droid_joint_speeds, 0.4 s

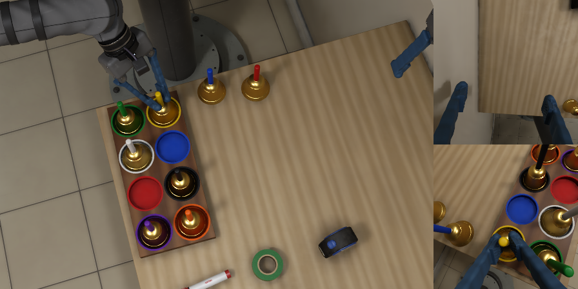R joints 87 50 -100 133 -150 80 -138, 473 -122 81, 45 22 -87, 45 -89 0, 10. L joints 88 -14 62 60 46 148 68, 652 368 242, 0 0 -100, -16 -99 0, 124. Camera 976 -143 1199, -31 8 -95, 35 94 -3

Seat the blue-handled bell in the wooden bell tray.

[0.00, 0.00, 0.00, 0.00, 0.00, 0.00, 0.00, 0.66, 0.00, 0.00, 0.00, 0.00, 0.00, 0.00, 0.00, 0.00]
